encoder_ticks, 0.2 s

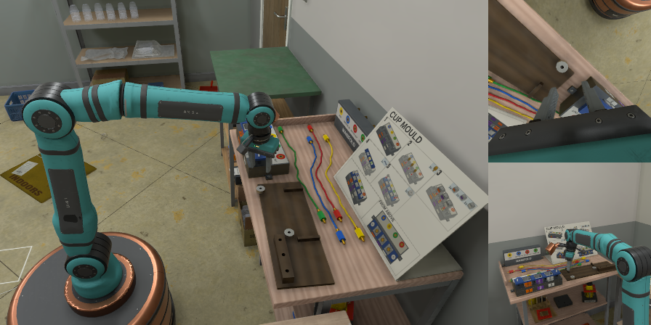R joints -14 2 98 6 77 -56, 665 176 963, 3 11 -99, -94 35 0, 46. Camera 706 -725 1671, -8 79 -61, 99 10 0
1885,2069,3158,2112,2924,1408,46

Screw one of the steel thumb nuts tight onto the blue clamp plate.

1890,2086,3189,2050,2911,1478,46
